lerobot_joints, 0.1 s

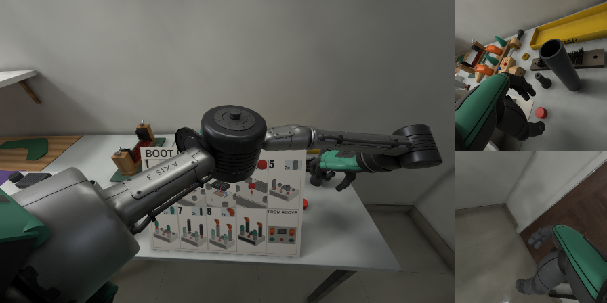R joints 90 93 -76 128 -120 82 -109, 438 -397 234, -1 1 -100, 82 -57 -1, 68, tips 15 5 124, 23 88 126, 6 88 125, -10 40 66, -21 39 60. L joints 94 -10 -98 54 62 -105 127, 556 -49 129, 0 0 -100, -43 -90 0, 49, tips 15 -15 125, 24 -79 125, 6 -79 126, -10 -40 66, -22 -39 59. Torso joints 238. Base. Head 27 33. Camera 137 40 539, 66 38 -64, 45 -89 -6
{"right_j1.pos": 90.1, "right_j2.pos": 93.3, "right_j3.pos": -76.1, "right_j4.pos": 128.3, "right_j5.pos": -120.1, "right_j6.pos": 82.3, "right_j7.pos": -108.8, "right_grip.pos": 71, "right_thumb_x.pos": 14.6, "right_thumb_y.pos": 4.7, "right_thumb_z.pos": 124.3, "right_index_x.pos": 23.2, "right_index_y.pos": 88.4, "right_index_z.pos": 125.8, "right_middle_x.pos": 6.4, "right_middle_y.pos": 87.9, "right_middle_z.pos": 125.2, "right_ring_x.pos": -10.0, "right_ring_y.pos": 40.2, "right_ring_z.pos": 66.2, "right_little_x.pos": -21.0, "right_little_y.pos": 39.1, "right_little_z.pos": 60.0, "left_j1.pos": 93.7, "left_j2.pos": -9.9, "left_j3.pos": -98.4, "left_j4.pos": 54.0, "left_j5.pos": 62.3, "left_j6.pos": -104.9, "left_j7.pos": 127.0, "left_grip.pos": 51, "left_thumb_x.pos": 15.2, "left_thumb_y.pos": -14.9, "left_thumb_z.pos": 124.7, "left_index_x.pos": 23.6, "left_index_y.pos": -79.3, "left_index_z.pos": 125.3, "left_middle_x.pos": 6.4, "left_middle_y.pos": -78.9, "left_middle_z.pos": 125.6, "left_ring_x.pos": -10.0, "left_ring_y.pos": -39.8, "left_ring_z.pos": 66.1, "left_little_x.pos": -21.6, "left_little_y.pos": -38.8, "left_little_z.pos": 59.5, "t1.pos": 237.8, "forward.pos": 0.0, "left.pos": 0.0, "turn_left.pos": 0.0, "pan.pos": 27.0, "tilt.pos": 33.4}

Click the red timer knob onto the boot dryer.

{"right_j1.pos": 90.2, "right_j2.pos": 93.4, "right_j3.pos": -76.0, "right_j4.pos": 128.3, "right_j5.pos": -120.0, "right_j6.pos": 82.3, "right_j7.pos": -108.8, "right_grip.pos": 71, "right_thumb_x.pos": 14.6, "right_thumb_y.pos": 5.0, "right_thumb_z.pos": 124.3, "right_index_x.pos": 23.2, "right_index_y.pos": 88.6, "right_index_z.pos": 125.8, "right_middle_x.pos": 6.3, "right_middle_y.pos": 87.9, "right_middle_z.pos": 125.2, "right_ring_x.pos": -10.1, "right_ring_y.pos": 40.2, "right_ring_z.pos": 66.3, "right_little_x.pos": -20.7, "right_little_y.pos": 39.1, "right_little_z.pos": 60.1, "left_j1.pos": 88.5, "left_j2.pos": -6.0, "left_j3.pos": -97.6, "left_j4.pos": 58.7, "left_j5.pos": 57.4, "left_j6.pos": -104.0, "left_j7.pos": 129.4, "left_grip.pos": 51, "left_thumb_x.pos": 15.3, "left_thumb_y.pos": -14.7, "left_thumb_z.pos": 124.7, "left_index_x.pos": 23.5, "left_index_y.pos": -78.9, "left_index_z.pos": 125.3, "left_middle_x.pos": 6.3, "left_middle_y.pos": -79.0, "left_middle_z.pos": 125.5, "left_ring_x.pos": -10.0, "left_ring_y.pos": -39.8, "left_ring_z.pos": 66.1, "left_little_x.pos": -21.4, "left_little_y.pos": -38.7, "left_little_z.pos": 59.5, "t1.pos": 237.0, "forward.pos": 0.0, "left.pos": 0.1, "turn_left.pos": 0.0, "pan.pos": 27.0, "tilt.pos": 33.4}
